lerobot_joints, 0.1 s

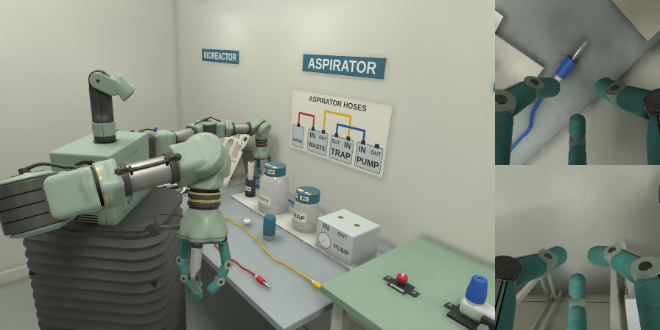R joints 137 63 -121 105 -129 133 76, 420 -447 252, 0 -26 -97, 0 97 -26, 25, tips 0 -20 147, 18 10 147, -18 10 147. L joints 90 69 -92 42 -121 102 53, 443 712 63, 3 4 -100, -38 92 3, 40, tips 0 28 147, 24 -14 147, -24 -14 147. Torso joints 256. Base. Camera 564 -1002 679, -11 94 -31, 99 12 2
{"right_j1.pos": 136.9, "right_j2.pos": 63.1, "right_j3.pos": -121.3, "right_j4.pos": 104.8, "right_j5.pos": -129.4, "right_j6.pos": 132.7, "right_j7.pos": 76.3, "right_grip.pos": 17, "right_thumb_x.pos": 0.0, "right_thumb_y.pos": -20.4, "right_thumb_z.pos": 147.0, "right_index_x.pos": 17.6, "right_index_y.pos": 9.9, "right_index_z.pos": 146.8, "right_middle_x.pos": -17.6, "right_middle_y.pos": 9.9, "right_middle_z.pos": 146.8, "left_j1.pos": 89.5, "left_j2.pos": 69.1, "left_j3.pos": -92.5, "left_j4.pos": 41.8, "left_j5.pos": -121.0, "left_j6.pos": 102.4, "left_j7.pos": 53.3, "left_grip.pos": 28, "left_thumb_x.pos": 0.0, "left_thumb_y.pos": 28.1, "left_thumb_z.pos": 146.5, "left_index_x.pos": 23.9, "left_index_y.pos": -14.0, "left_index_z.pos": 146.9, "left_middle_x.pos": -24.0, "left_middle_y.pos": -14.0, "left_middle_z.pos": 146.8, "t1.pos": 256.4, "forward.pos": 0.0, "left.pos": 0.0, "turn_left.pos": 0.0}

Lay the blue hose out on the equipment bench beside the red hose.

{"right_j1.pos": 136.9, "right_j2.pos": 63.1, "right_j3.pos": -121.3, "right_j4.pos": 104.8, "right_j5.pos": -129.4, "right_j6.pos": 132.7, "right_j7.pos": 76.3, "right_grip.pos": 18, "right_thumb_x.pos": 0.0, "right_thumb_y.pos": -20.8, "right_thumb_z.pos": 147.0, "right_index_x.pos": 18.0, "right_index_y.pos": 10.4, "right_index_z.pos": 147.0, "right_middle_x.pos": -17.9, "right_middle_y.pos": 10.4, "right_middle_z.pos": 147.0, "left_j1.pos": 89.5, "left_j2.pos": 68.8, "left_j3.pos": -92.5, "left_j4.pos": 41.3, "left_j5.pos": -120.9, "left_j6.pos": 102.4, "left_j7.pos": 53.0, "left_grip.pos": 28, "left_thumb_x.pos": 0.0, "left_thumb_y.pos": 28.3, "left_thumb_z.pos": 146.5, "left_index_x.pos": 24.2, "left_index_y.pos": -14.3, "left_index_z.pos": 147.0, "left_middle_x.pos": -24.2, "left_middle_y.pos": -13.7, "left_middle_z.pos": 147.0, "t1.pos": 256.4, "forward.pos": 0.1, "left.pos": -0.1, "turn_left.pos": 0.0}
